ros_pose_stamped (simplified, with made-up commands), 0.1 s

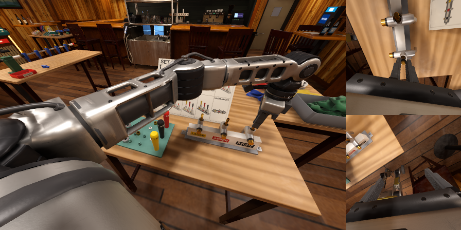R 377 -282 311, 0 0 -100, 0 -100 0, 110. L 535 -42 146, 0 0 -100, 100 -2 0, 14. Base. Head 34 42. Camera 109 47 459, 61 42 -67, 57 -82 0
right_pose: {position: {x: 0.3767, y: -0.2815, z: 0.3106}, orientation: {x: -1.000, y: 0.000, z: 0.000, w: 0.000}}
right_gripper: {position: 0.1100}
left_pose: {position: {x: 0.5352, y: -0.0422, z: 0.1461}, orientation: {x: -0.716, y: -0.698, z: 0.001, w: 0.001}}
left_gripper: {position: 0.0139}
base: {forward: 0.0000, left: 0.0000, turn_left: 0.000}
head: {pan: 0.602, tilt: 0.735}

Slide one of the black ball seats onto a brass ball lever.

right_pose: {position: {x: 0.3768, y: -0.2814, z: 0.3106}, orientation: {x: -1.000, y: 0.000, z: 0.000, w: 0.000}}
left_pose: {position: {x: 0.5346, y: -0.0426, z: 0.1318}, orientation: {x: -0.716, y: -0.698, z: 0.001, w: 0.000}}
left_gripper: {position: 0.0000}
base: {forward: -0.0001, left: 0.0000, turn_left: 0.000}
head: {pan: 0.600, tilt: 0.733}
